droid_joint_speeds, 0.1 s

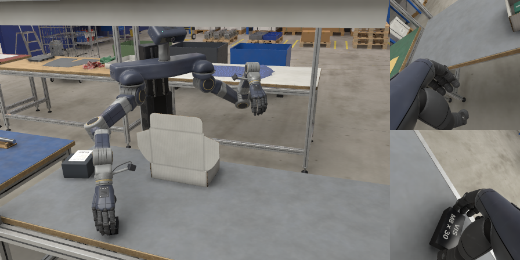R joints 51 77 -73 36 64 -52 7, 653 -545 26, 0 0 -100, 93 -38 0, 75, tips 15 2 125, 21 90 125, 4 94 125, -12 96 122, -27 88 110. L joints 85 64 -46 118 86 -98 -5, 381 327 193, 8 -4 -100, -90 42 -9, 41, tips 16 -19 124, 21 -75 125, 4 -74 125, -12 -75 122, -27 -77 109. Torso joints 486. Base. Camera 1712 -806 793, -80 47 -37, 51 86 -3

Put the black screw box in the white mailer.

[-0.05, -0.02, 0.01, -0.08, 0.00, 0.04, -0.04, 0.31, 0.000, 0.017, 0.001, 0.000, -0.017, 0.000, 0.000, -0.018, 0.000, 0.000, -0.015, 0.000, 0.000, 0.000, 0.000, 0.00, 0.00, 0.00, 0.00, 0.00, 0.00, 0.00, 0.58, 0.000, 0.000, 0.000, 0.000, 0.000, 0.000, 0.000, 0.000, 0.000, 0.000, 0.000, 0.000, 0.000, 0.000, 0.000, 0.000, 0.000, 0.000, 0.00]
